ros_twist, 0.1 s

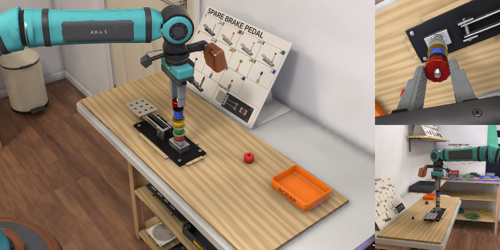R 515 -478 191, 0 -1 -100, 50 87 -1, 32. Camera -417 -1116 887, 69 45 -57, 54 -84 -1

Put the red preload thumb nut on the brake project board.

twist: {linear: {x: -0.002, y: 0.000, z: 0.004}, angular: {x: 0.01, y: -0.01, z: 2.01}}
gripper: {position: 0.000}
